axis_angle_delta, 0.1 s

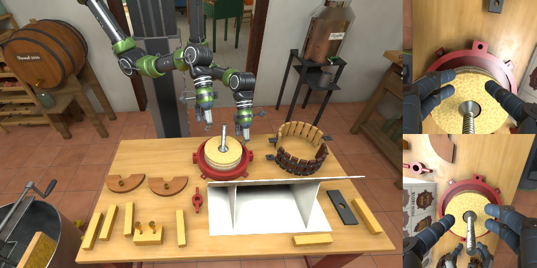R 462 222 247, 0 -3 -100, -96 -26 1, 40, tips 0 -29 146, 12 28 147, -12 27 146. L 434 382 130, -1 2 -100, 100 8 0, 40, tips 0 29 146, 12 -27 147, -12 -28 147. Base. Camera 1039 206 730, -73 0 -68, 4 100 -3

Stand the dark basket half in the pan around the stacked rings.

right position: 0.0 0.0 0.0; gripper: 4.0; thumb: 0.0 0.0 0.0; index: 0.0 0.0 0.0; middle: 0.0 0.0 0.0
left position: 0.0 0.0 0.0; gripper: 4.0; thumb: 0.0 0.0 0.0; index: 0.0 0.0 0.0; middle: 0.0 0.0 0.0
base: 0.0 0.1 0.2
